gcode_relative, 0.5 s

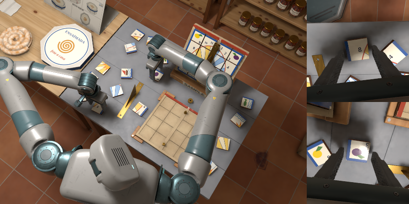R 667 -15 39, 0 -1 -100, -95 31 0, 68. L 417 229 38, 0 0 -100, 24 97 0, 68. Base. Camera -46 -156 1407, 37 8 -93, 23 -97 1

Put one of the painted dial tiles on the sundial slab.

T1 G91 G1 X0.5 Y-0.9 Z-0.3
T2 G91 G1 X0.7 Y-1.8 Z0.0
